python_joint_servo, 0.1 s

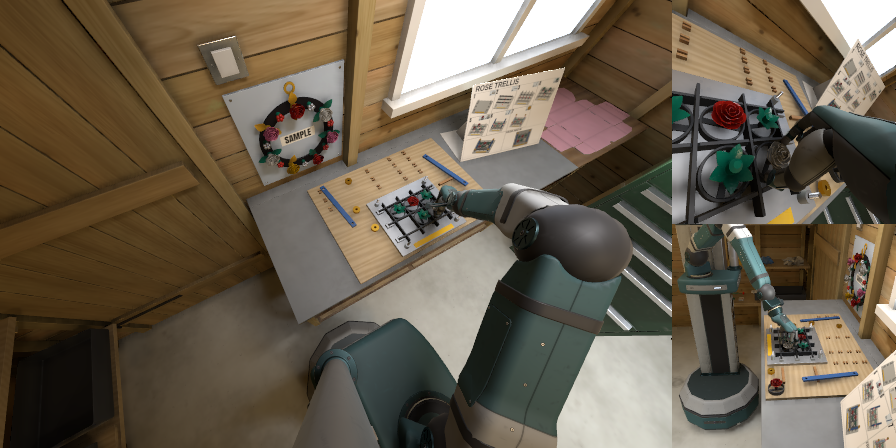R joints -44 49 95 -2 -2, 512 449 863, 3 0 -100, 71 71 2, 28, tips 14 17 124, 15 77 125, 6 44 67. Torso joints 654. Base. Head 63 63. Camera -31 230 1585, 21 41 -89, 89 -45 0
arm.servo_j([-0.760, 0.851, 1.660, -0.037, -0.030])
arm.gripper.move(0.028)
arm.move_thumb(0.014, 0.017, 0.124)
arm.move_index(0.015, 0.077, 0.125)
arm.move_middle(0.006, 0.044, 0.067)
torso.move(0.654)
base.move(0.000, 0.000, 0.000)
head.move(1.099, 1.098)

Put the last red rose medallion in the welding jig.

arm.gripper.move(0.029)
arm.move_index(0.015, 0.078, 0.125)
arm.move_middle(0.006, 0.044, 0.073)
